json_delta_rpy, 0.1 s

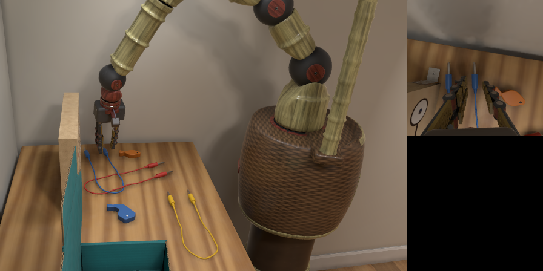R 668 5 45, 13 -22 -97, -85 -52 0, 32. Camera 302 1241 734, 2 -90 -44, -99 -8 10

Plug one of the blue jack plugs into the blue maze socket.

{"arm": {"position": {"x": -0.3, "y": 0.5, "z": -5.7}}}
